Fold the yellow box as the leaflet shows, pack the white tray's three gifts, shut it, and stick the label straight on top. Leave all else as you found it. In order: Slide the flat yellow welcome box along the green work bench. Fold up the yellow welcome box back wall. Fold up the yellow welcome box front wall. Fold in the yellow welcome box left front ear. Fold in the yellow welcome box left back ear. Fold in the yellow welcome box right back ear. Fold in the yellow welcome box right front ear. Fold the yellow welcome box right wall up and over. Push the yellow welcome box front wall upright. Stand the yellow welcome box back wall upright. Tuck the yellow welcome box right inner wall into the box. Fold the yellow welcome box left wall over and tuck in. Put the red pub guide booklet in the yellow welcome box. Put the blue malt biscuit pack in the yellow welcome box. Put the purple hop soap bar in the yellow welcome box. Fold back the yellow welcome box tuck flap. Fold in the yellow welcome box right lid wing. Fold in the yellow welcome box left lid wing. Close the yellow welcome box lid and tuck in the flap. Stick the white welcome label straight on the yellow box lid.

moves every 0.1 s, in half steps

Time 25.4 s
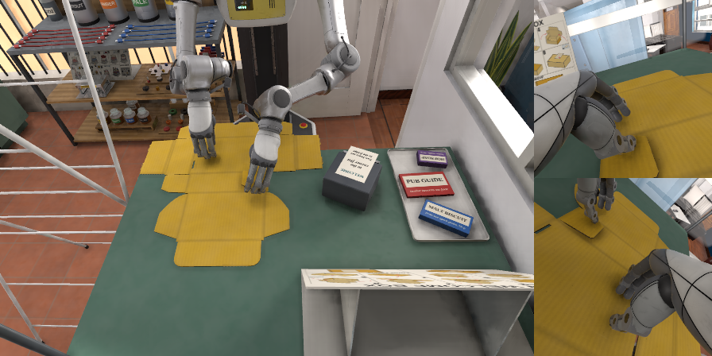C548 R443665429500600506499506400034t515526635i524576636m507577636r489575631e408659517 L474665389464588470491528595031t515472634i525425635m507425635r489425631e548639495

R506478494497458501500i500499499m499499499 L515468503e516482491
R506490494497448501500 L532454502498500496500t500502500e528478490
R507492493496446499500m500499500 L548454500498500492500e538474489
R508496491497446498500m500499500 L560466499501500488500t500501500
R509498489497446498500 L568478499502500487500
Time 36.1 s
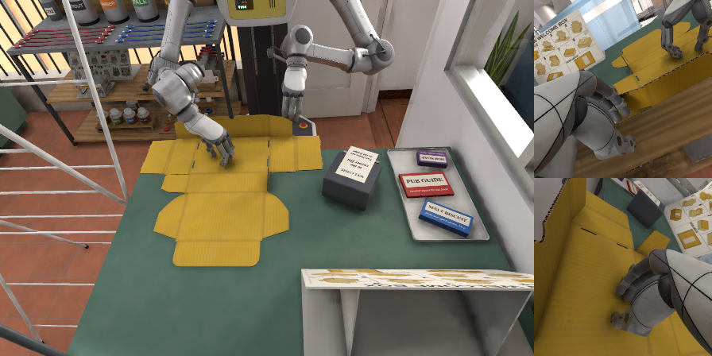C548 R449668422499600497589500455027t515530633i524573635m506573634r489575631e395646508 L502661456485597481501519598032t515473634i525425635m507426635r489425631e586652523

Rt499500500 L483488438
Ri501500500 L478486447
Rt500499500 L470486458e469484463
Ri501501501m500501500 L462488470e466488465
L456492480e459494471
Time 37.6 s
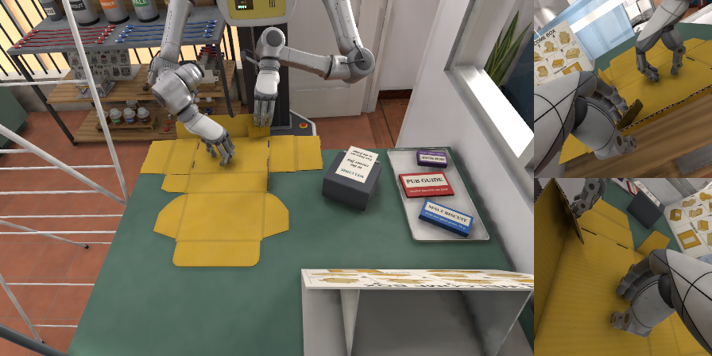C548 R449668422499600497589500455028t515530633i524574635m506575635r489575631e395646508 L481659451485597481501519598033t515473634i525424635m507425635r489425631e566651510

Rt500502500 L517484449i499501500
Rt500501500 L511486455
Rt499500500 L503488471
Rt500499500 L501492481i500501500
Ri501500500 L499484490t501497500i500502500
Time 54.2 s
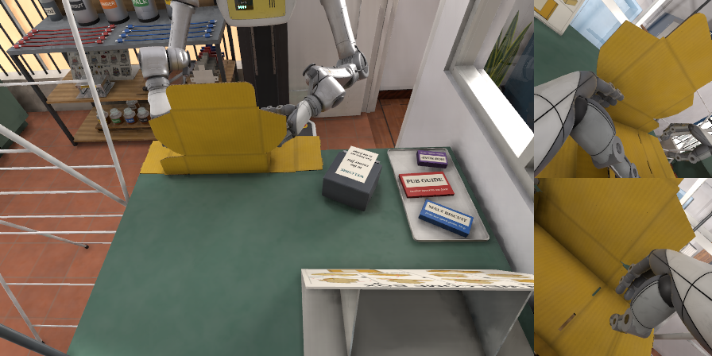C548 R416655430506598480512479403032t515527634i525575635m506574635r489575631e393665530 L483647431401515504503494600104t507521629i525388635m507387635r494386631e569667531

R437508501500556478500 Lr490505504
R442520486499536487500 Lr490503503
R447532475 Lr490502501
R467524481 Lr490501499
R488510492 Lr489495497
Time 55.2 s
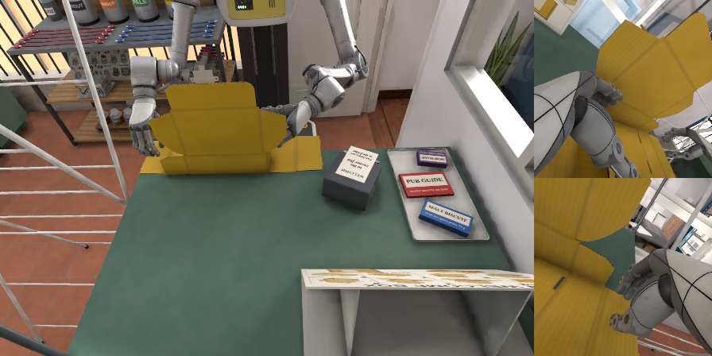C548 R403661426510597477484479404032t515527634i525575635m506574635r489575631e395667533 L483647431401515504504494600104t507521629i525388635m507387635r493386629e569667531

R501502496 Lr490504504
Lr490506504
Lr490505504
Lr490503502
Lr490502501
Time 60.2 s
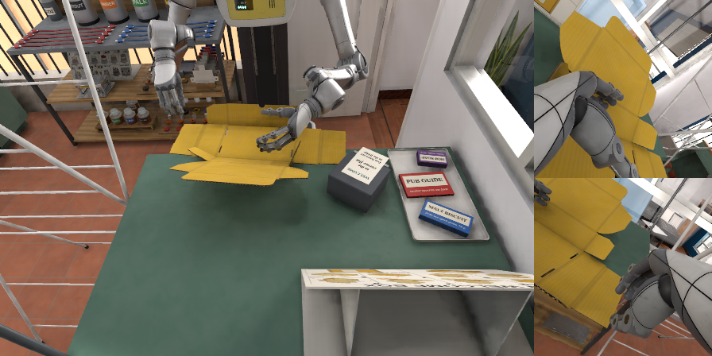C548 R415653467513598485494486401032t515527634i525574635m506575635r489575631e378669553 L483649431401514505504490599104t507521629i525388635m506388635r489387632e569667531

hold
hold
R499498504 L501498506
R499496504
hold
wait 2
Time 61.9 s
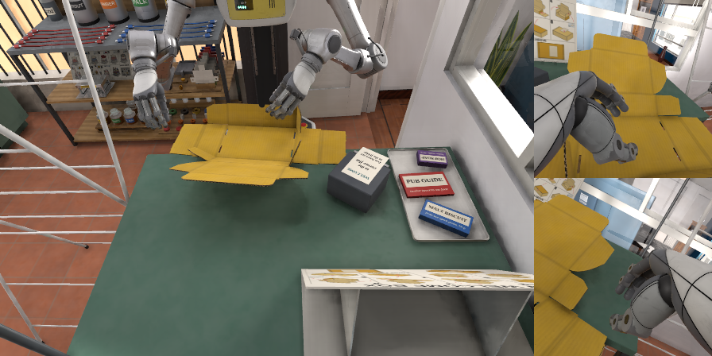C548 R411643434521593469496469405032t515527634i525574635m506575635r489575631e379662536 L492643449431573499505506600049t513481634i524417635m506416635r489414632e583656526

R488496417476496493500 L516508552482504440500t501492500i500505500m500505500r500507500
R488496420478496493500 L512512551483502438500t500498500i500504500m500505500r500505500
R488496427480498494500 L507516548485502440500t500498500m500504500r500504500
R489498440483500496500 L500518543486502442500m500501500
R494498465489500498500 L498518539487500448500t501487498i500508499m500503499e475474455
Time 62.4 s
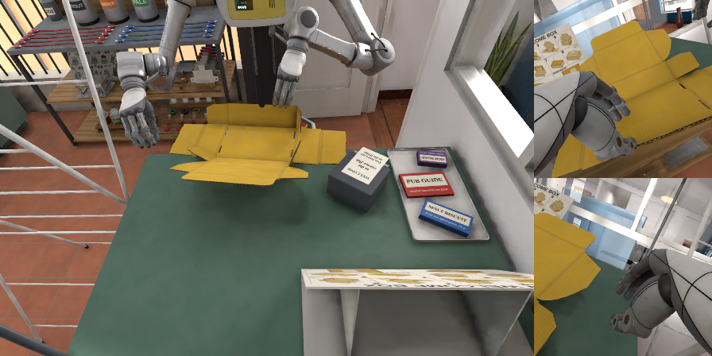C548 R408642413527585455497454411032t515527634i525574635m506575635r489575631e382660530 L496647461477596486512517598034t514475634i524425635m506424635r489424632e584648517

R499498490494500498500 L498516535488500456500t500499500i501500500m500501500e475480462
L500510522493500474500t500496499i500502499m500503499
L499504509t499505501i500496500m500500501
hold
hold
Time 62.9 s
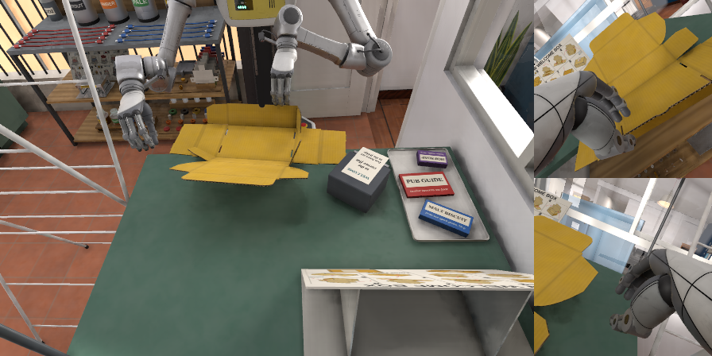C548 R408641411528584453497452413032t515527634i525574635m506575635r489575631e383660530 L497650465497598480515520597030t515472634i525426635m506425636r489424632e580646512

hold
Lm500500499
hold
L500500500
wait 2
L501500503
hold
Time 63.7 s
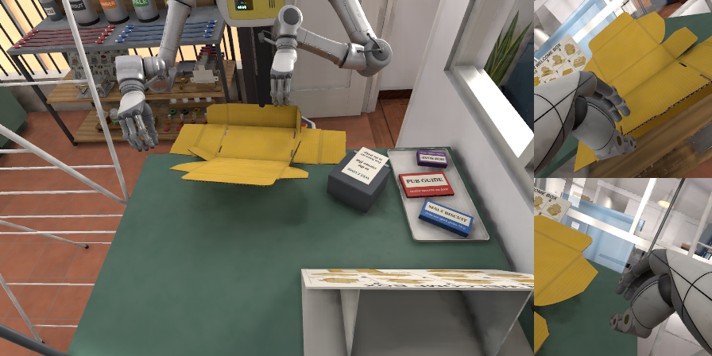C548 R408642411528584453497452413032t515527634i525574635m506575635r489575631e383660530 L497650465497598481515519597032t515473634i525425635m506425635r489424632e580646512

L502506501494500501500t500497500i500502500m500503500r500504500
L502520501482500502500t501495500i500503500m500504500r500506500
L501534498479500503500i500503500m500504500r500506500
L499542490t501496500i500503500m500504500r500506500
L498542484496502502500t501497500i500503500m500504500r500506500
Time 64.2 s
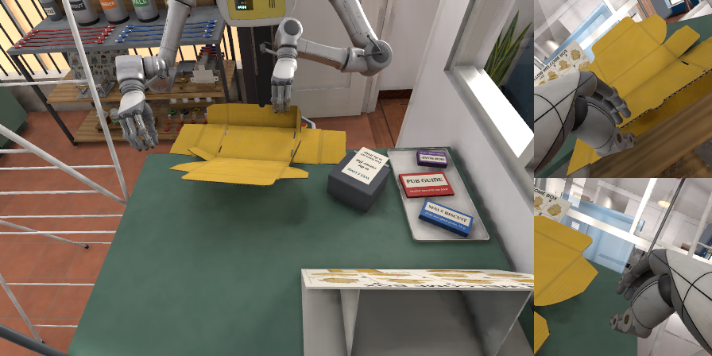C548 R408641411528584453497452413032t515527634i525574635m506575635r489575631e383660530 L497656463496596471515530594023t515468634i525429635m506430635r489432632e582650518

L498538484t500497500i500503500m500504500r500506500
L499528490t501497500i500503500m500504500r500506500e504504508
L501514496t501497500i500503500m500504500r500506500e502498501
L500504500t501496500i500503500m500504500r500506500e501498498
Li500504500m500504500r500505499e497500501
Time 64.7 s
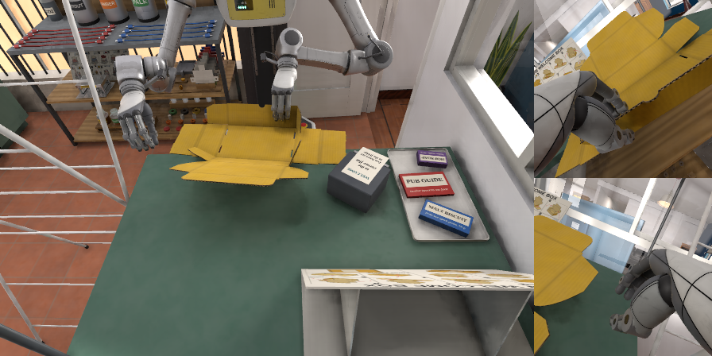C548 R408642411528584453497452413032t515527634i525574635m506575635r489575631e383660530 L496663460495595470516530594011t516463634i525434635m506437635r489442632e584651520

Lt501497500i500504500m500504500
Lt501497500i500504500m500504500
Lt501496500i500504500m500504500r500501500
Lt500501500i500504500m500505500
L498500499500498500500i500504500
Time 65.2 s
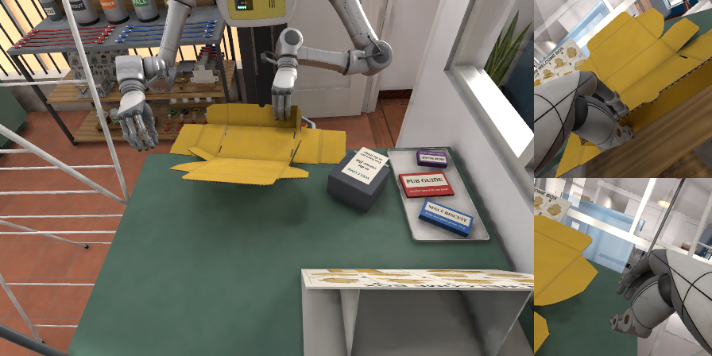C548 R408642411528584453497452413032t515527634i525574635m506575635r489575631e383660530 L496663460495595470516530594003t517461634i525440635m506443636r489444632e584651520

L493500496i500504500m500499500
L485498490503498499500i500504500m500498500
L478498483503496499500t501487496i499505498m500504498r500502499
L472496477503494499500t503475491i498510495m500509497r500503499
L467498473503492499500t504467485i497515492m499511495r500505498
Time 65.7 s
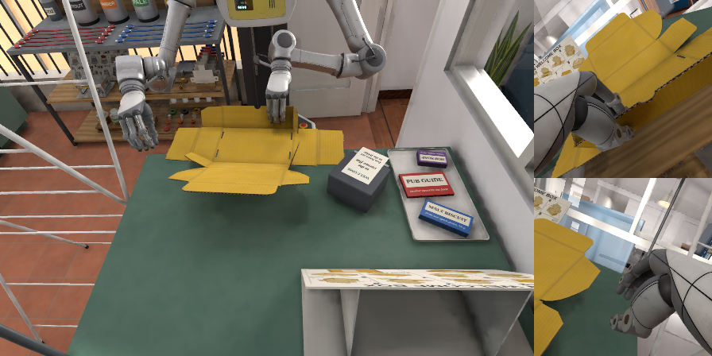C548 R408642411528584453497452413032t515527634i525574635m506575635r489575631e383660530 L491663455497596472512528595000t517459634i525445634m507445635r489445631e577652516

L462496470506492499500t503469485e449492464
L459496468506492499500t503469486m499510495e447490465
L459496468504492501500t504468485e447490467
L461498469504492501500t504468485
L464498471504494501500t504468485
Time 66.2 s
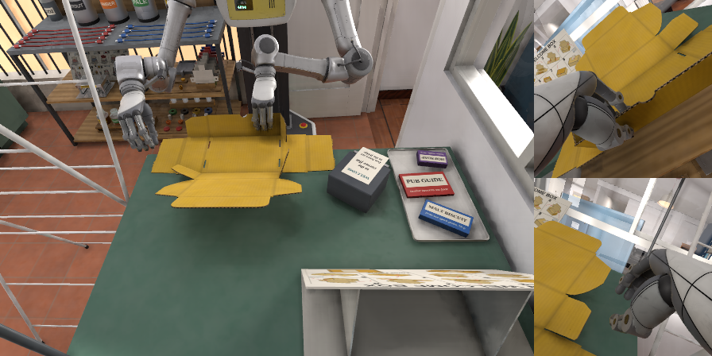C548 R408642411528584453497452413032t515527634i525574635m506575635r489575631e383660530 L480663447499597477505523597000t517459634i529446634m506446635r488446631e564650507

L469496475503494499500t504468485
L477496480502494501500t504468485r500504498
L484498487t504468485i492514493
L493498493t504468485
L498496499500500500500t504468485
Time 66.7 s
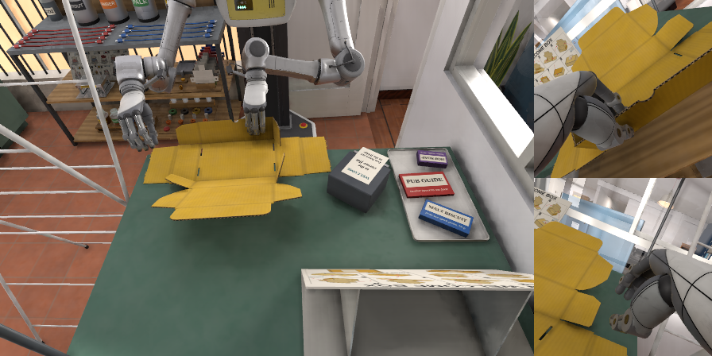C548 R408642411528584453497452413032t515527634i525574635m506575635r489575631e383660530 L476663442500598479502521598000t517459634i525445634m506445635r488446631e556649504

L502498501t504469485
Lt504469485i497516492
Lt504469485
Lt503469485
Lt503469485i502515493m500510494
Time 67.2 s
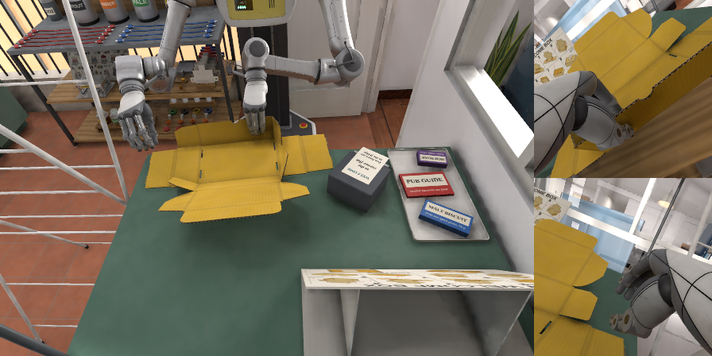C548 R408642411528584453497452413032t515527634i525574635m506575635r489575631e383660530 L475663442500598479502521598000t517458634i519445634m506445635r488447630e556648504

L504498501t503469485
Lt503469485
Lt503468485m498509495
Lt503468485i492512494
Lt503468485r501505498
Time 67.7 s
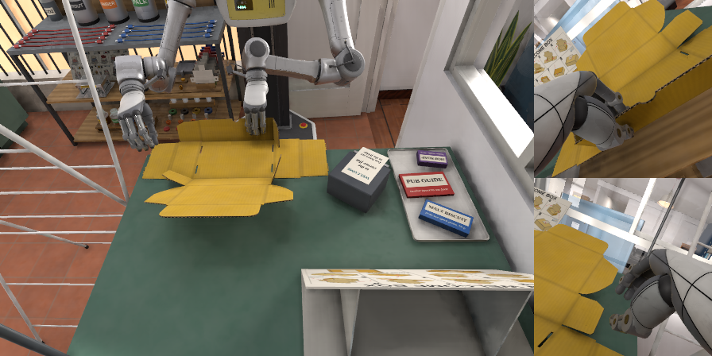C548 R408642411528584453497452413032t515527634i525574635m506575635r489575631e383660530 L476663442500598479502521598000t517459634i525445634m507445635r488445631e556648504

Lt502475490i495511495m499508496r501504498
Lt500492498i502505498m500503499r500501500
L501498498t500501500i505502499m501500500r499498501
L502496501t500501500i503501499m500499500r499497501
Lt500500499i501500499
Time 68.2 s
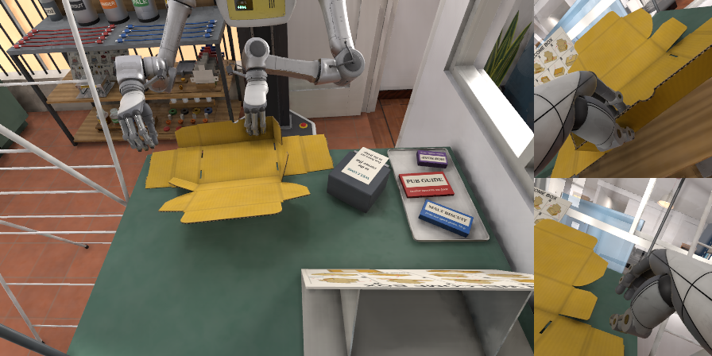C548 R408642411528584453497452413032t515527634i525574635m506575635r489575631e383660530 L476662442500598479502521598001t516462634i529444634m508445635r488445631e556648504

L501498506502504501500t500500499i501500500m500498500r500498500
L501500506503508502500t500502500i501497500m500496500r500496500
L504500505502512504500t499505500i501492500m500491500r500491500
L502500504502512504500t499509500i499487500m499488500r500491500
L502500501502512504500t498510500i498487501m499487500r501490500
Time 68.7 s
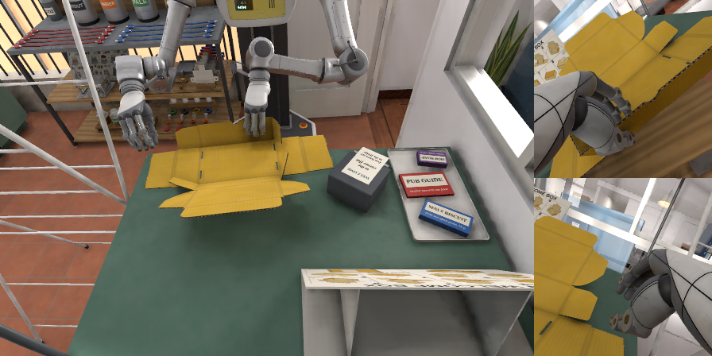C548 R408642411528584453497452413032t515527634i525574635m506575635r489575631e383660530 L476663443496598481509519598020t515469634i529433634m507433635r488435631e559648505

L502502497504510505500t498510500i497488501m499488500r501489500
L503502495504510505500t498509500i498489501m500489500r500488500
L501502496503512502500t498510500i498489501m500489501r500487500
L501500496503512502500t498510500i498489500m500489500r500487500
L501500496502510504500t498511500i499490500m500489500r500488500
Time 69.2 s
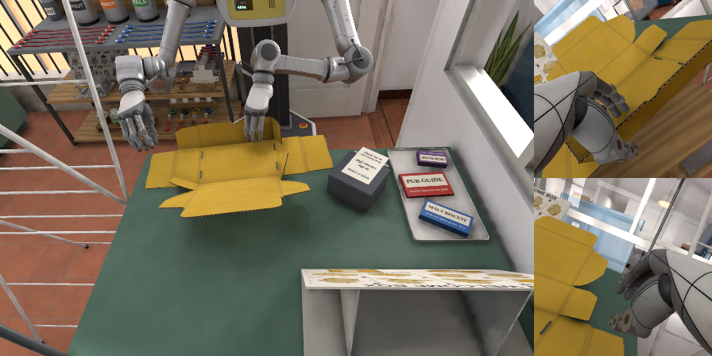C548 R408642411528584453497452413032t515527634i525574635m506575635r489575631e383660530 L476664441492599485519516597054t513485634i525415635m507415635r489415631e562647505

L501500496502510504500t498511500i500490500m500490500r500489500
L501502496504510505500t498511500i500489500m500490500r500489500e517490497
L501502496504512505500t498510500i500489500m500490500r500489500
L501502496502512504500t499507500i500492500m500492500r500492500
L499500497502510504500
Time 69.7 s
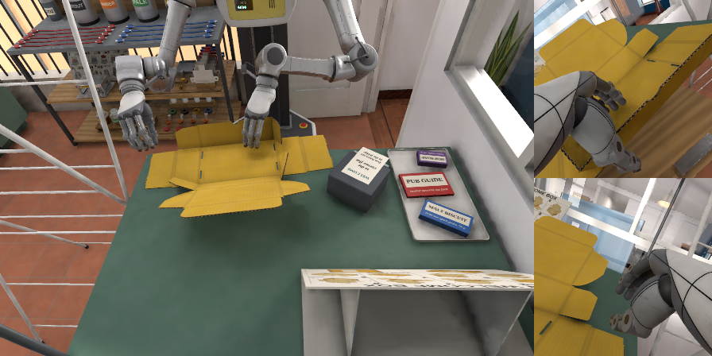C548 R408642411528584453497452413032t515527634i525574635m506575635r489575631e383660530 L475665440487599489528514595085t510500634i525399636m507399635r489398631e566645504

R500498500 L499500497502510504500t500500499
R498504492499504497500 L498500496502512504500
R496508481500508493500 L498500496504512505500
R494514469502510489500 L499500497505510503500
R491518463502514487500 L499502497503510502500
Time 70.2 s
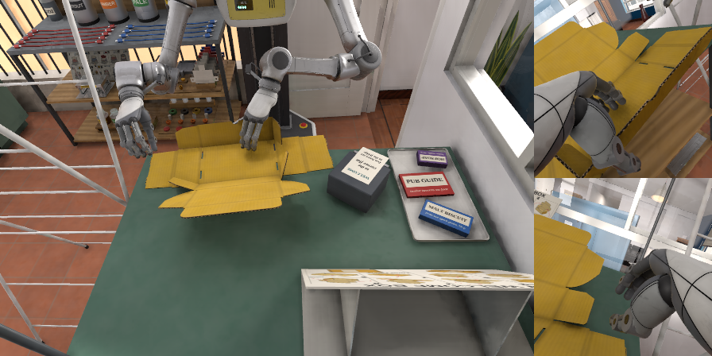C548 R407644406530582452489453412032t515527634i525574635m506575635r489575631e386660528 L474665439483598494537512592085t510500633i525399636m507399635r489398631e569643504

R491520460503516485500 L498502496502510504500
R491520460501516484500 L498502496502510504500
R491522463501516484500 L497500498502512504500t500500501
R491526467502516487500 L497502498504512505500
R494530477501510491500 L498502499504510505500
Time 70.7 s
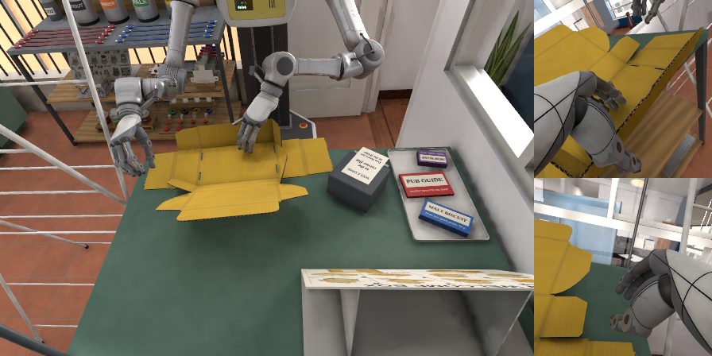C548 R404651396535579450471458414032t515527634i525574635m506575635r489575631e395660522 L473666438480598499546511588086t510500634i525399636m507399635r489398631e570642503

R497532486 L498504499502510504500
R499532494 L497508498502506501500
R500526500 L497514498
R501514503 L497516498506502499500
L499514497511502495500
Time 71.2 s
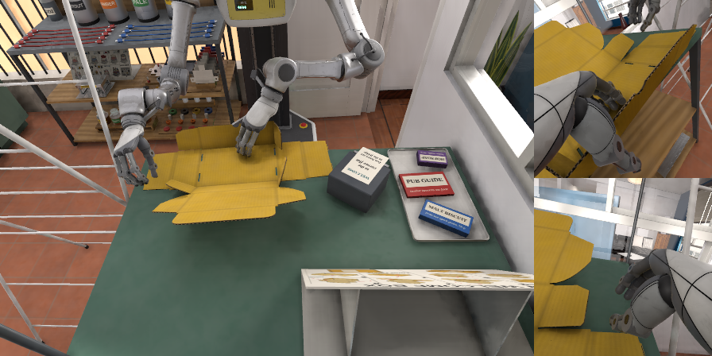C548 R404658394535579449470458414032t515527634i525574635m506575635r489575631e397661523 L472669437479598502550508586085t510500634i525399636m507399635r489398631e570641503

L499508497518504488500r500501500
L501508496525506483500t500496500i499503500m499501500r500504500
L499506494532506481500t500491500i499505500m499503501r500506500
L501508496532506481500t500493500
L503512499523504487500t500495500i500504500m499504501r500506501
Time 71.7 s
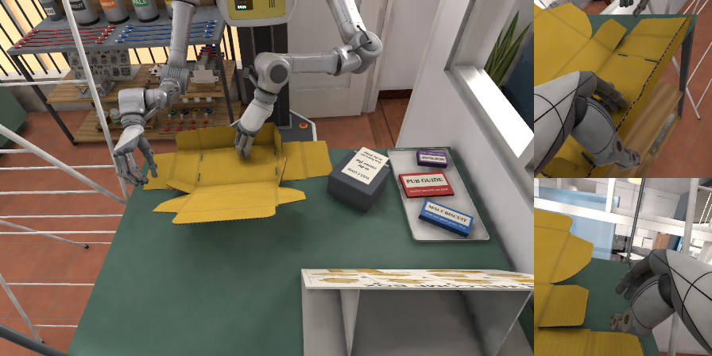C548 R404658394535579449470458414032t515527634i525574635m506575635r489575631e397661523 L472667435491598520553488584075t511494634i524403636m508401634r489400630e564630493

L504516505t500498500m499505502r500509501
Lt500499500
Li500501500r500509501
R502498501 Lt500501500
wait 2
R503498499 Lt500501500
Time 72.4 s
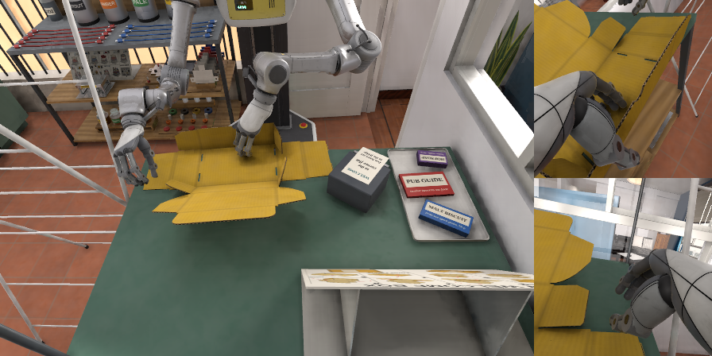C548 R404658394535579449470458414032t515527634i525574635m506575635r489575631e397661523 L472666435493597522554485583073t511493634i524406636m508401634r489410632e563629492

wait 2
Lt500501500
Li500499500
R505498489500498500500
R513498470500494500500
R519498457500490500500 Lr500499500
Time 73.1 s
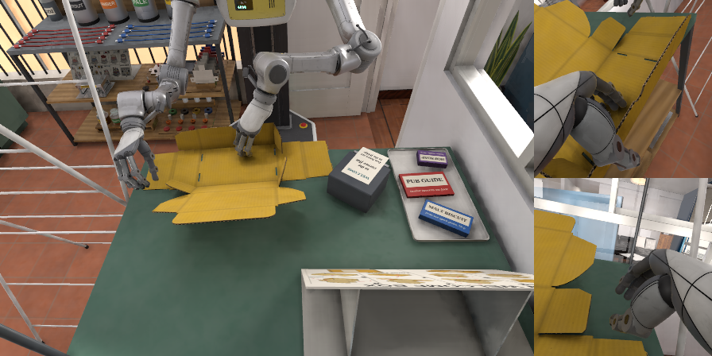C548 R406658390537579451473458413032t515527634i525574635m506575635r489575631e397659520 L472666435493597522554485583075t511494634i524405636m508401634r489410632e563629493

R521500454500488500500 Lr500501500
R524502461500492500500
R525508476
R529510488
R528508494
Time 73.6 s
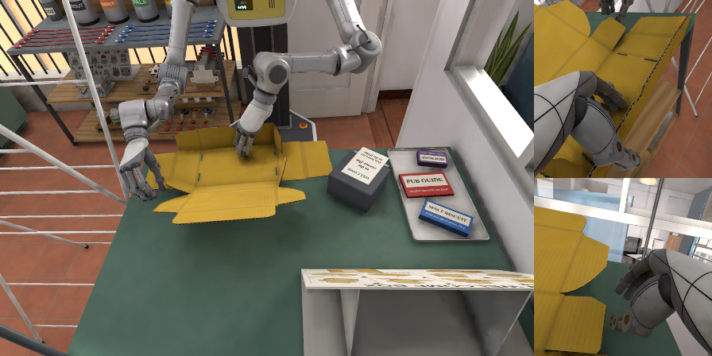C548 R412659383539579453477459412032t515527634i525574635m506575635r489575631e399654514 L472666435493597522554485583075t511494634i524405636m508401634r489411632e563629493

R526498501499500502500
R524482511496500502500
R529468524495500504500
R539462535493502503500
R551466536493502503500e518522519
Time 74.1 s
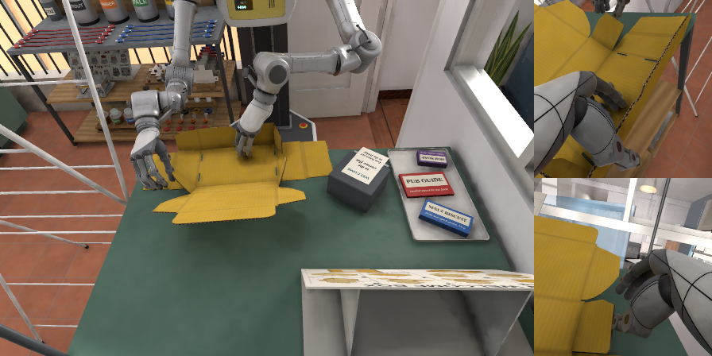C548 R421653388537577449477454414032t515527634i525574635m506575635r489575631e404658516 L472666435493597522554485583075t511494634i524405636m508401634r489411632e563629493

R557474526493500503500e508512513
R563484510497498505500t500500501e514502500
R564494494498496506500e512492486
R560504482501496506500e508484477
R554514473502496504500e512478472
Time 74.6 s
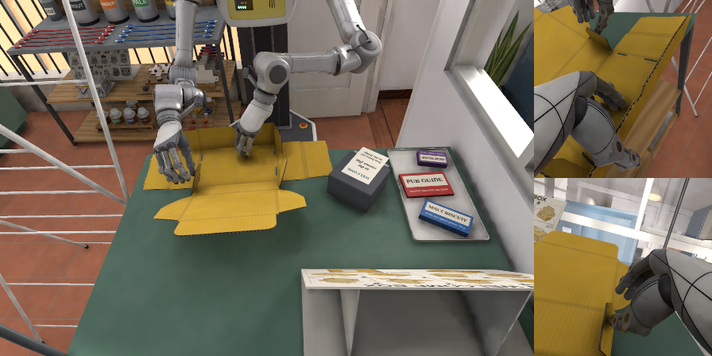C548 R436652388534578448481452414032t515526635i525574635m506575635r489575631e407658516 L472666435493597522554485583075t511494634i524405636m508401634r489411632e563629492

R548522472503496502500e509476472
R542526473503496502500e508476474
R532528478e507480478
R525528481502498501500e508484484
R517526485502498501500
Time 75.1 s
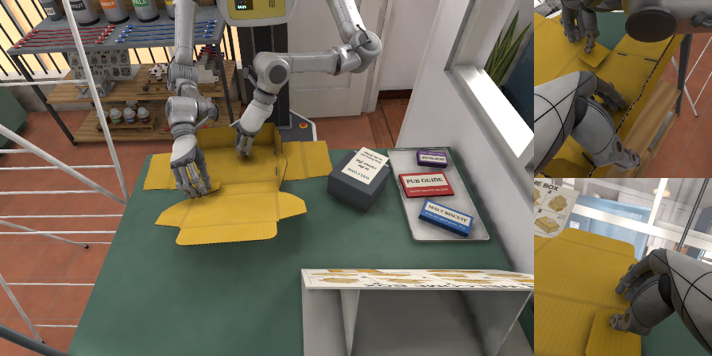C548 R445659381534580451484454413032t515527635i525574635m506575635r489575631e409653511 L472666435493597522554485583075t511494634i524405636m508401634r489411632e563629493

R512522489503498499500t500500499
R503506499
R489478512497502501500
R473456526493502500500t500498500
R458450537493502500500
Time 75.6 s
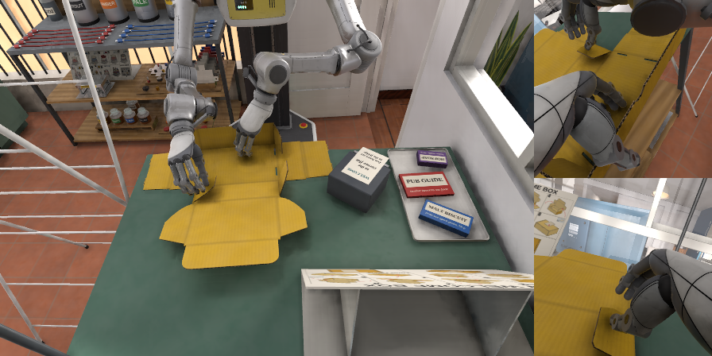C548 R444656383534580450484453413031t515527634i525574635m506575635r489575631e407654511 L472666435492597522554485583075t511494634i524405636m508401634r489411632e563629493

R444458537493504500500
R435472529493504500500
R435484519
R446494509497500501500t500501500
R460486507
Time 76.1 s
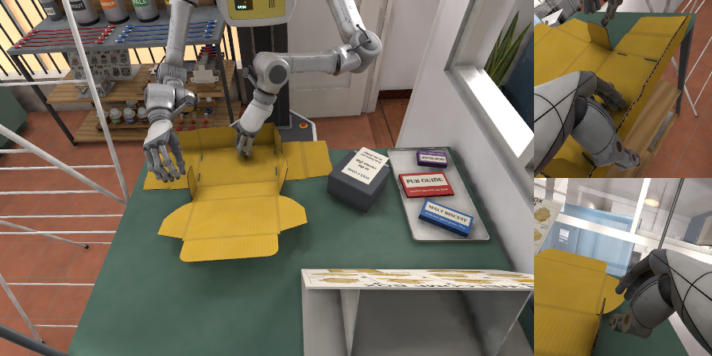C548 R427650389533577445482448416032t515526634i525574635m506575635r489575631e396656517 L472666435493597522554485583075t511494634i524405636m508401634r489411632e563629493

R475464512
R485444526503498502500
R488442543508496506500
R490456555518494509500
R491478564527492513500e442468500
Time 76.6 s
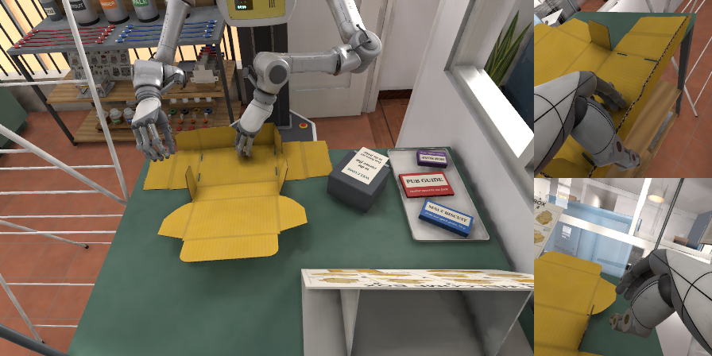C548 R422638399531583453487455412031t515527634i525575635m506575635r489575631e386652518 L472666435493597522554485583075t511494634i524405636m508401634r489411632e563629493

R495494569531490515500e443466498
R497502570532490517500
R496506574531492515500
R496510582524492514500
R497518592519494511500
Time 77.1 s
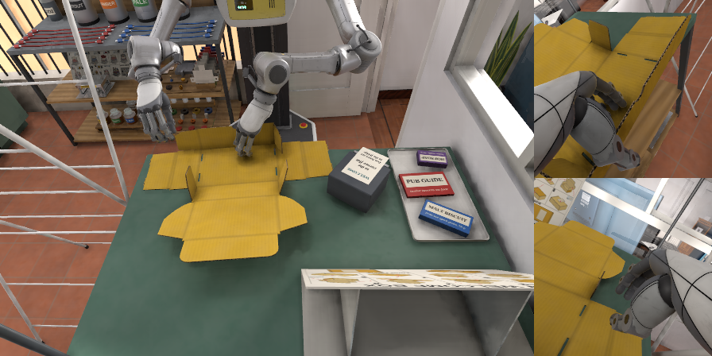C548 R420640420521595475498475403031t515527634i525575635m506575635r489575631e374647520 L472666435493597522554485583075t511494634i524405636m508401634r489411632e563629493

R495526598513496509500
R496530600510498507500
R497532602510498507500
R497530594510498507500
R498526583508498506500
